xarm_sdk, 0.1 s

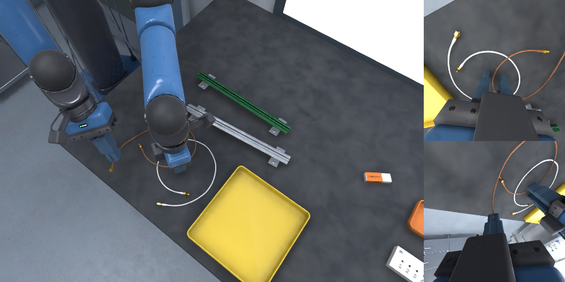R 521 -256 70, 50 -4 -87, 57 77 28, 1. L 620 -153 19, 0 -1 -100, -92 39 0, 24. Camera 873 -288 705, -31 31 -90, 70 72 1
right.set_servo_cartesian([521.2, -256.1, 69.5, 161.8, 24.1, 136.1])
right.set_gripper_position(10)
left.set_servo_cartesian([620.2, -153.0, 18.9, -180.0, -0.3, -112.9])
left.set_gripper_position(218)

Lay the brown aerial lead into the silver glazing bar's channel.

right.set_servo_cartesian([521.3, -256.0, 69.3, 161.8, 24.1, 136.1])
right.set_gripper_position(0)
left.set_servo_cartesian([621.5, -152.8, 12.5, -180.0, -0.2, -113.3])
